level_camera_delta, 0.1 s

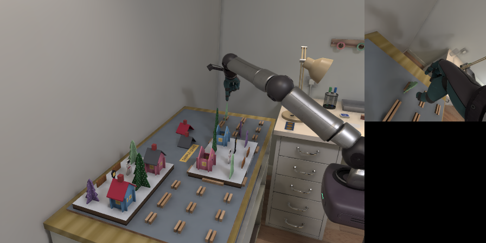R 243 489 1487, 1 100 -1, 28 0 96, 38, tips 15 10 125, 15 83 125, 6 43 74, -10 40 66, -21 39 60. Base. Camera 631, 0 39 92, 100 0 0

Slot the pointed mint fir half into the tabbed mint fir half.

R499518506501513501501t500499500i500500500m500500500r500500500l500500500
